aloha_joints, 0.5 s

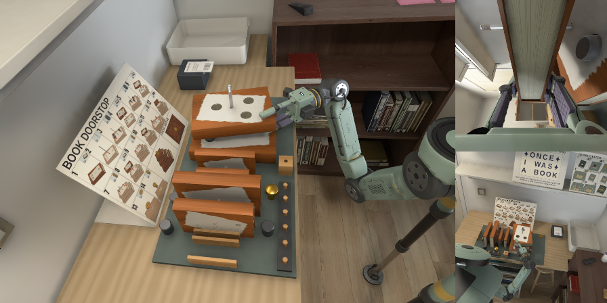R joints 54 23 -18 129 -84 86 62, 656 -26 1004, 56 83 -1, -1 0 -100, 40. Torso joints 607. Base. Camera 424 522 1570, 37 -53 -76, -88 -47 -10
[0.945, 0.409, -0.308, 2.257, -1.458, 1.503, 1.081, 0.33, 0.607, 0.000, 0.000, 0.000]

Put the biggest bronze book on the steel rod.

[0.946, 0.328, -0.315, 2.236, -1.455, 1.523, 0.964, 0.46, 0.607, 0.000, 0.000, 0.000]
